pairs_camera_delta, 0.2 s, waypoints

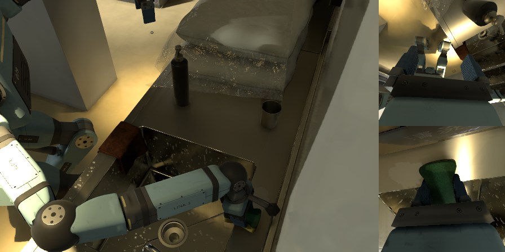R 151 247 878, 27 71 64, -41 69 -59, 45. L -149 -385 1050, 4 66 75, 35 69 -63, 94. Camera 1144, -4 -66 -75

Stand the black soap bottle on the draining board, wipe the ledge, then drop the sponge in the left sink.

R: position x=-35 y=-28 z=+22 rotation rx=+0.0 ry=-0.1 rz=+0.1 grip=-3 | L: position x=-1 y=+0 z=+0 rotation rx=+0.0 ry=+0.1 rz=+0.0
